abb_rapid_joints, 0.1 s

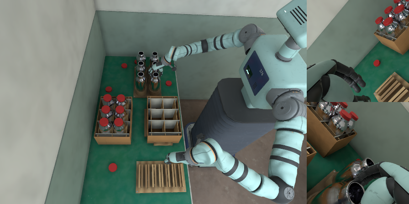R joints 34 36 -26 99 53 -91 62, 546 -217 195, 0 0 -100, 100 3 0, 47, tips 13 7 105, 20 66 105, 5 68 105. L joints 29 69 -13 108 82 -88 57, 502 376 311, 0 1 -100, -100 0 0, 16, tips 12 -26 105, 20 -54 105, 5 -54 106. Torso joints 305. Base. Camera 640 567 1086, -7 -54 -84, -100 3 6
T_ROB_R: MoveAbsJ [34.4,36.3,-26.0,98.7,53.3,-91.3,62.4], vmax, fine, tool0;
T_ROB_R: g_MoveTo 47.1;
T_ROB_R: Set_thumb [12.9,7.1,104.8];
T_ROB_R: Set_index [19.7,66.0,105.2];
T_ROB_R: Set_middle [5.4,67.5,105.4];
T_ROB_L: MoveAbsJ [28.5,68.9,-13.5,108.2,82.3,-87.7,56.8], vmax, fine, tool0;
T_ROB_L: g_MoveTo 15.6;
T_ROB_L: Set_thumb [12.3,-25.5,104.9];
T_ROB_L: Set_index [20.1,-53.6,105.2];
T_ROB_L: Set_middle [5.4,-53.9,105.5];
Set_torso [305.0];
Set_base [0.0,0.0,0.0];

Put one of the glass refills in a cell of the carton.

T_ROB_R: MoveAbsJ [34.4,36.2,-26.1,98.5,53.0,-91.0,62.3], vmax, fine, tool0;
T_ROB_R: g_MoveTo 39.3;
T_ROB_R: Set_thumb [12.8,10.7,104.8];
T_ROB_R: Set_index [19.7,61.0,105.2];
T_ROB_R: Set_middle [5.4,62.6,105.4];
T_ROB_L: g_MoveTo 15.2;
T_ROB_L: Set_thumb [12.5,-25.5,104.9];
T_ROB_L: Set_index [20.0,-53.6,105.2];
